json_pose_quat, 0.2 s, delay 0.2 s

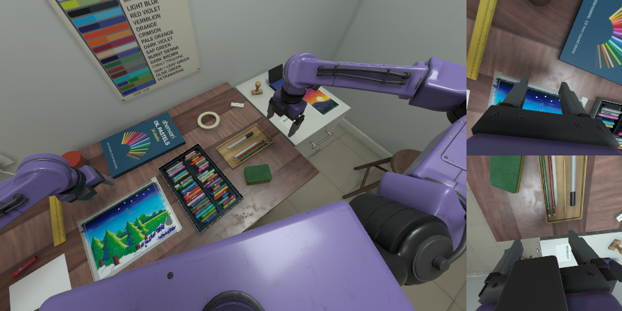R 450 -299 142, 0 0 -100, 93 37 0, 94. L 414 347 83, 22 10 -97, 45 -89 1, 62. Base. Head -17 61. Camera 113 -19 633, 47 -14 -87, -29 -96 0
{"right": {"position": [0.450, -0.299, 0.142], "rotation": [0.000, 0.560, 0.829, 0.001], "gripper": 0.094}, "left": {"position": [0.414, 0.347, 0.083], "rotation": [0.025, -0.966, -0.229, -0.118], "gripper": 0.062}, "base": [0.000, 0.000, 0.000], "head": [-0.294, 1.063]}

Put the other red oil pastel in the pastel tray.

{"right": {"rotation": [0.001, 0.560, 0.829, 0.000]}, "left": {"position": [0.362, 0.471, 0.082], "rotation": [0.113, -0.783, -0.594, -0.144]}, "head": [-0.293, 1.062]}
